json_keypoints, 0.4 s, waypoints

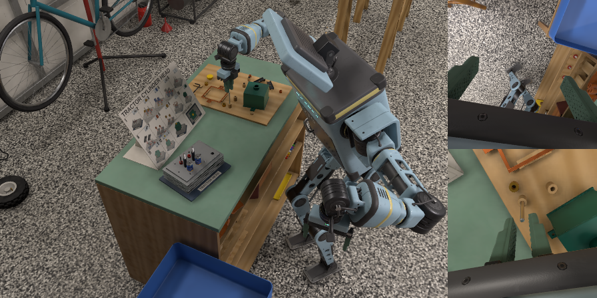R 297 -467 127, 0 0 -100, -88 -47 0, 18. L 374 512 257, 0 0 -100, 70 -72 0, 110. Base. Camera 897 1117 1399, -24 -67 -70, -93 37 -4
{"right": {"points": [296.5, -466.9, 246.7, 313.7, -457.8, 126.8, 279.8, -475.8, 126.7]}, "left": {"points": [374.1, 511.6, 377.4, 419.3, 465.1, 257.4, 328.6, 558.2, 257.5]}, "base": [0.0, 0.0, 0.000]}

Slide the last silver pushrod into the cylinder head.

{"right": {"points": [296.4, -467.2, 211.7, 313.4, -457.8, 91.7, 279.6, -475.8, 91.7]}, "left": {"points": [374.3, 511.5, 377.4, 419.5, 465.0, 257.3, 328.7, 558.1, 257.4]}, "base": [-0.1, 0.0, 0.000]}
